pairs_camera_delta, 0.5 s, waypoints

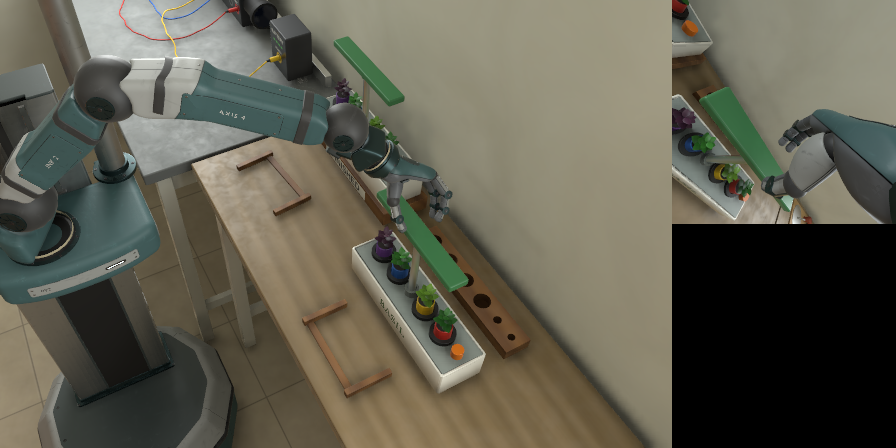R 145 -9 1144, 18 88 44, 89 -33 30, 52, tips 15 14 124, 21 80 125, 4 80 125. Base. Camera 1154, 0 -65 -76

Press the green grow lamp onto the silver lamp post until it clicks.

position x=-41 y=-14 z=-12 rotation rx=+0.0 ry=+0.0 rz=+0.0 grip=+14 thumb thumb_x=+0 thumb_y=-8 thumb_z=+0 index index_x=+0 index_y=+8 index_z=+0 middle middle_x=+0 middle_y=+8 middle_z=+0 | base forward=+0 left=+0 turn_left=+0.0
